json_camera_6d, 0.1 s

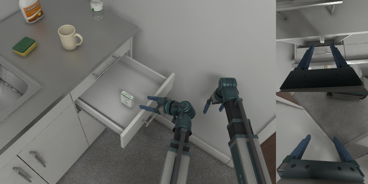R 410 101 1289, -2 57 82, -99 12 -11, 80. L 40 52 1172, -70 -12 70, -59 65 -48, 56. Camera 1755, 3 -57 -82
{"right": {"position": [0.410, 0.101, 1.289], "rotation": [0.160, 0.810, -0.565, -0.987, 0.117, -0.111], "gripper": 0.080}, "left": {"position": [0.040, 0.052, 1.172], "rotation": [0.405, 0.748, 0.526, -0.587, 0.654, -0.477], "gripper": 0.056}}

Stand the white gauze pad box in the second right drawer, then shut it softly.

{"right": {"position": [0.410, 0.101, 1.288], "rotation": [0.160, 0.810, -0.564, -0.987, 0.117, -0.111], "gripper": 0.080}, "left": {"position": [0.071, 0.083, 1.176], "rotation": [0.470, 0.756, 0.455, -0.586, 0.653, -0.480], "gripper": 0.056}}
